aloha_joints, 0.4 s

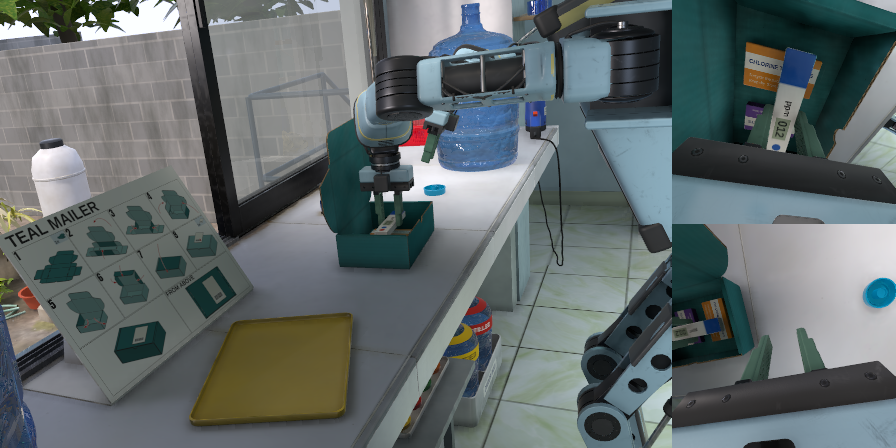R joints 97 47 -77 121 62 -88 69, 489 -187 160, 33 2 -94, 5 -100 -1, 34. L joints 115 9 -112 78 94 -69 -20, 527 27 65, 0 2 -100, -100 -4 0, 29. Torso joints 424. Base. Camera 62 1327 524, 40 -86 -31, -92 -38 -11
[2.000, 0.158, -1.960, 1.359, 1.649, -1.206, -0.348, 0.27, 1.701, 0.819, -1.350, 2.113, 1.077, -1.542, 1.206, 0.31, 0.424, 0.000, 0.000, 0.000]

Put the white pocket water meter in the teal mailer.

[1.938, 0.136, -1.988, 1.307, 1.614, -1.159, -0.358, 0.24, 1.699, 0.819, -1.351, 2.110, 1.075, -1.540, 1.204, 0.31, 0.425, 0.000, 0.000, 0.000]
